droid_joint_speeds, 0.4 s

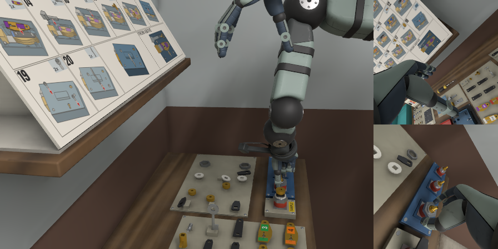R joints 107 7 27 103 65 -16 103, 393 -271 842, 0 0 -100, -35 -94 0, 23, tips 14 15 104, 12 66 105, 6 37 54, -9 35 48. L joints 164 1 45 99 42 -30 7, 487 21 1233, 0 0 -100, -100 0 0, 81, tips 13 10 103, 18 -89 104, 3 -89 105, -11 -90 102. Torso joints 775. Base. Camera 536 585 1320, 10 -93 -34, -99 -9 -6

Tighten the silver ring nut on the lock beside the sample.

[0.16, -0.14, -0.32, 0.80, -0.33, 1.48, -0.94, 0.71, -0.002, -0.002, 0.000, 0.000, -0.003, 0.000, 0.000, -0.002, 0.011, 0.001, -0.003, 0.010, 0.00, 0.00, 0.00, 0.00, 0.00, 0.00, 0.00, 0.00, 0.000, 0.000, 0.000, 0.000, 0.000, 0.000, 0.000, 0.000, 0.000, 0.000, 0.000, 0.000, 0.001, 0.000, 0.000, 0.000]
